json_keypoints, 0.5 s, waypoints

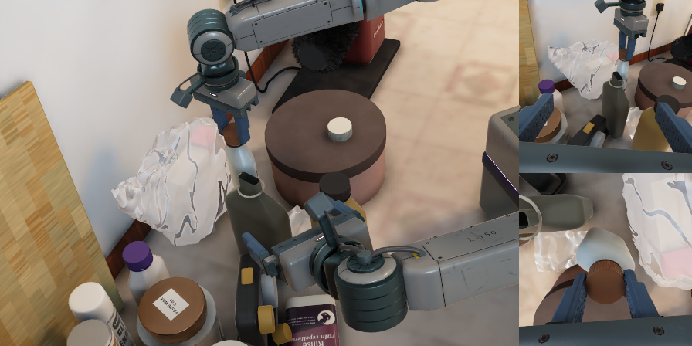R 664 -383 256, 0 0 -100, 57 -82 0, 38. L 663 -35 383, 17 -91 -38, -98 -17 -4, 110. Camera 783 556 1110, -11 -69 -72, -94 30 -15
{"right": {"points": [663.9, -383.2, 375.7, 647.0, -358.9, 255.8, 680.0, -406.9, 255.5]}, "left": {"points": [642.7, 74.4, 428.7, 599.5, -45.8, 380.8, 727.0, -24.0, 386.1]}}

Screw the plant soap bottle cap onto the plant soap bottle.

{"right": {"points": [663.3, -381.2, 305.8, 650.1, -361.5, 185.7, 677.3, -401.3, 185.9]}, "left": {"points": [642.6, 74.7, 428.8, 599.3, -45.5, 381.1, 726.9, -23.7, 386.4]}}
